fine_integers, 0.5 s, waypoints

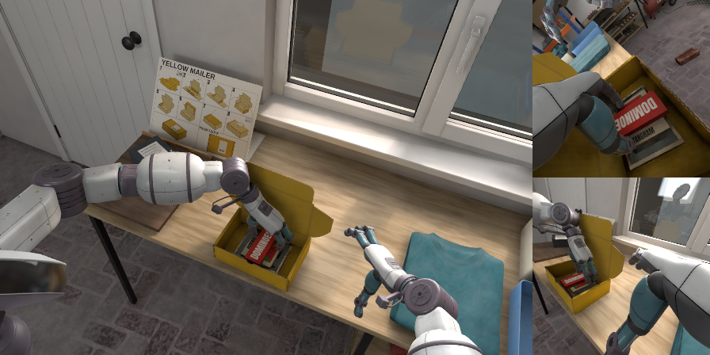R 691 -384 932, 0 50 -87, 87 42 24, 119, tips 21 -45 130, 30 159 131, 5 160 132. L 761 -116 812, 9 1 -100, 4 100 2, 68, tips 21 -12 153, 30 -101 154, 6 -101 155. Base. Camera 101 -394 1895, 61 27 -75, 43 -90 3
69072,-38358,93158,-14197,-24209,-6423,11900,2106,-4464,13028,2999,15938,13079,533,16030,13189,76150,-11584,81247,613,30534,244,6824,2120,-1240,15343,2971,-10088,15432,622,-10120,15478,0,0,0

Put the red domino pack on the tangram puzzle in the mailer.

69151,-38418,93096,-14197,-24199,-6417,11900,2142,-4450,13034,2990,15927,13051,540,16050,13180,76147,-11548,80702,603,30528,433,6736,2125,-1720,15291,2972,-10545,15441,628,-10101,15474,-1,-17,0
